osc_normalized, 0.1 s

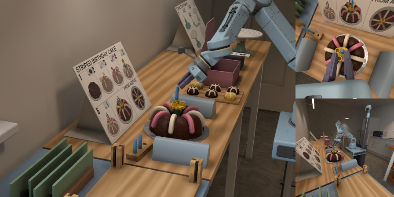R 539 250 179, 62 34 -70, 48 -88 0, 17. Base. Camera 124 1935 753, 29 -89 -35, -95 -32 4

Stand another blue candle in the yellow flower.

[0.000, 0.077, 0.001, -0.016, 0.010, 0.003, 0.41, 0.000, 0.000, 0.000]
